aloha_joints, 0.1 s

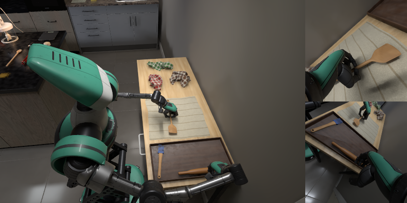R joints 67 21 -37 52 71 -98 -77, 585 -191 980, 1 -17 -99, -8 98 -17, 52, tips 15 14 124, 21 81 126, 4 80 125, -12 81 122, -28 83 109. L joints -5 39 -3 122 24 -71 27, 435 286 880, 0 -1 -100, -100 -6 0, 1, tips 17 -34 106, 19 -56 108, 7 -45 63, -10 -43 56, -22 -42 51. Torso joints 318. Base. Camera 280 -543 1863, 2 71 -70, 100 -3 0
[-0.083, 0.679, -0.053, 2.130, 0.417, -1.248, 0.468, 0.01, 0.017, -0.034, 0.106, 0.019, -0.056, 0.108, 0.007, -0.045, 0.063, -0.010, -0.043, 0.056, -0.022, -0.042, 0.051, 1.168, 0.373, -0.654, 0.901, 1.237, -1.713, -1.337, 0.54, 0.015, 0.014, 0.124, 0.021, 0.081, 0.126, 0.004, 0.080, 0.125, -0.012, 0.081, 0.122, -0.028, 0.083, 0.109, 0.318, 0.000, 0.000, 0.000]

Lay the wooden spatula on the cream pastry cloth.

[-0.083, 0.675, -0.060, 2.123, 0.405, -1.245, 0.471, 0.00, 0.017, -0.039, 0.104, 0.020, -0.050, 0.106, 0.007, -0.045, 0.063, -0.010, -0.043, 0.055, -0.022, -0.042, 0.051, 1.168, 0.373, -0.654, 0.900, 1.237, -1.713, -1.338, 0.54, 0.015, 0.014, 0.124, 0.021, 0.081, 0.126, 0.004, 0.080, 0.125, -0.012, 0.082, 0.122, -0.028, 0.083, 0.109, 0.318, 0.000, 0.000, 0.000]
